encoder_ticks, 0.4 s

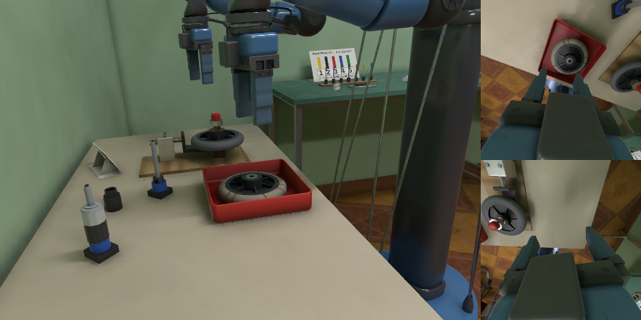R joints 12 4 108 0 -113 -12, 443 -291 176, 0 0 -100, 0 -100 0, 94. L joints -12 13 96 0 -108 12, 500 129 165, 0 0 -100, 0 -100 0, 54. Torso joints 785. Base. Camera 754 642 298, -38 -86 -35, -90 42 -6
2183,2097,3282,2050,763,1916,94,1916,2193,3135,2048,815,2180,54,785,0,0,2048

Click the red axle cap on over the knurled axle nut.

done
